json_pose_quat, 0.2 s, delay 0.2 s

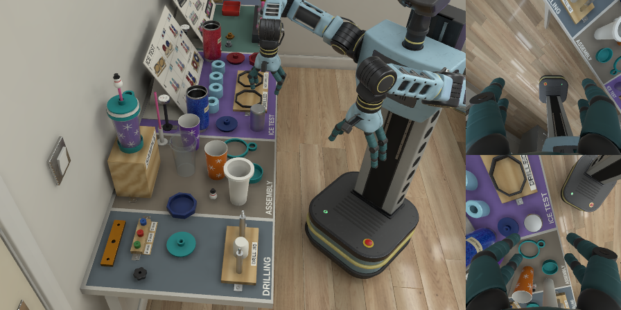R 400 -319 215, 0 0 -100, -44 90 0, 69, tips 19 -42 131, 19 43 131, -19 43 131, -19 -43 131. L 569 154 367, 0 0 -100, 0 -100 0, 112, tips 19 66 131, 19 -66 131, -19 -66 131, -19 66 131. Base. Camera 1384 547 1192, -48 -51 -71, -73 69 0
{"right": {"position": [0.400, -0.319, 0.215], "rotation": [0.002, 0.227, -0.974, -0.002], "gripper": 0.069, "thumb": [0.019, -0.042, 0.131], "index": [0.019, 0.043, 0.131], "middle": [-0.019, 0.043, 0.131], "ring": [-0.019, -0.043, 0.131]}, "left": {"position": [0.569, 0.154, 0.367], "rotation": [0.001, -1.000, 0.000, 0.001], "gripper": 0.112, "thumb": [0.019, 0.066, 0.131], "index": [0.019, -0.066, 0.131], "middle": [-0.019, -0.066, 0.131], "ring": [-0.019, 0.066, 0.131]}, "base": [0.000, 0.000, 0.000]}

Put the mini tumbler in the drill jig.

{"right": {"position": [0.409, -0.345, 0.145], "rotation": [0.000, 0.354, -0.935, 0.001], "gripper": 0.068, "index": [0.019, 0.042, 0.131], "middle": [-0.019, 0.042, 0.131], "ring": [-0.019, -0.042, 0.131]}}
